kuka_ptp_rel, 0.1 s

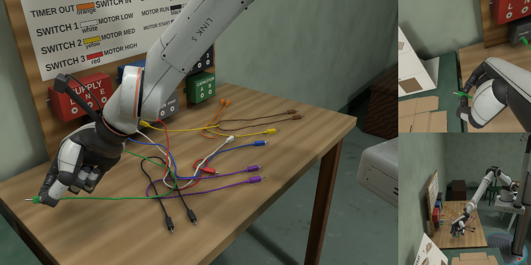R joints -59 49 89 79 0 2, 431 715 89, -27 70 -66, 94 3 -35, 0, tips 25 51 154, 26 79 157, 9 65 88, -15 62 79, -31 59 72. Torso joints 576. Base. Camera -145 654 497, 79 -37 -48, -44 -90 -4

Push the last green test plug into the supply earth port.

PTP_REL {A1 0.10, A2 -0.18, A3 -0.41, A4 -8.41, A5 2.28, A6 7.82}
